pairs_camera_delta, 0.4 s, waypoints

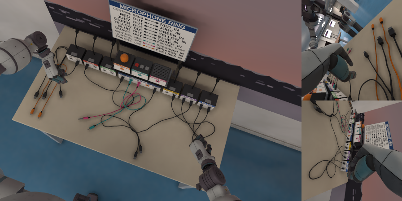R 270 212 1288, 48 -19 85, -65 -73 21, 11, tips 22 36 153, 23 80 155, 9 54 93. L -494 -132 1492, 42 29 86, -22 -89 41, 11, tips 21 -36 153, 23 -80 155, 9 -55 93. Base. Camera 1477, 7 -34 -94

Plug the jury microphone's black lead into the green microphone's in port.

R: position x=+0 y=+0 z=+0 grip=+1 thumb thumb_x=+0 thumb_y=+0 thumb_z=+0 index index_x=+0 index_y=+0 index_z=+0 middle middle_x=+0 middle_y=+0 middle_z=+0 | L: position x=-15 y=+34 z=-15 rotation rx=-2.3 ry=+8.5 rz=+25.0 grip=-1 thumb thumb_x=+0 thumb_y=+0 thumb_z=+0 index index_x=+0 index_y=+0 index_z=+0 middle middle_x=+0 middle_y=+0 middle_z=+0 | base forward=+0 left=+0 turn_left=+0.0
